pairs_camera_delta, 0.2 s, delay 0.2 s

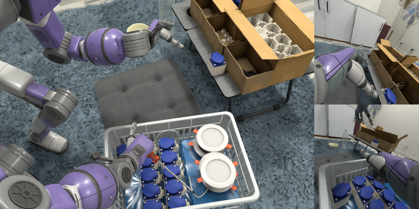R -61 142 981, -4 21 98, 64 -75 19, 0, tips 71 93 79, 22 36 64, 5 35 57, -12 35 59. L 63 -240 1032, 78 13 62, 31 77 -56, 96, tips 15 9 124, 21 -102 126, 4 -102 125, -12 -102 121. Camera 1166, -4 -58 -82

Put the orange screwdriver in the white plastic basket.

R: position x=+3 y=+27 z=+41 rotation rx=-0.2 ry=+0.3 rz=-0.1 thumb thumb_x=-6 thumb_y=+4 thumb_z=+0 index index_x=+1 index_y=+3 index_z=-5 middle middle_x=+0 middle_y=+3 middle_z=-2 ring ring_x=+0 ring_y=+2 ring_z=-4 | L: position x=+0 y=+0 z=+0 grip=-1 thumb thumb_x=+0 thumb_y=+0 thumb_z=+0 index index_x=+0 index_y=+0 index_z=+0 middle middle_x=+0 middle_y=+0 middle_z=-1 ring ring_x=+0 ring_y=+0 ring_z=+0
